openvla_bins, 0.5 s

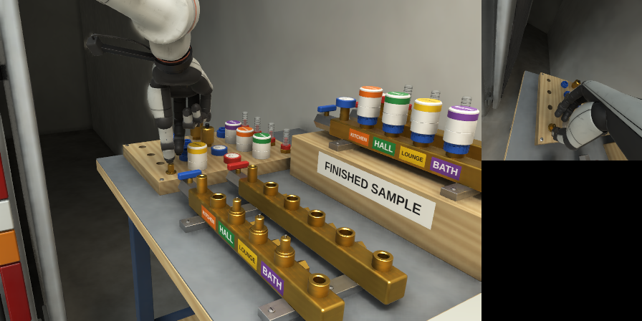R -137 -24 826, -2 94 34, -1 -34 94, 23, tips 21 45 177, 33 88 178, 9 89 178, -14 57 94, -30 55 85. Base. Camera 1202, 2 -94 -34

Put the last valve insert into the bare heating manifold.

128 139 130 128 128 128 43 128 128 128 128 128 128 128 128 128 128 128 128 128 128 128 128 128 128
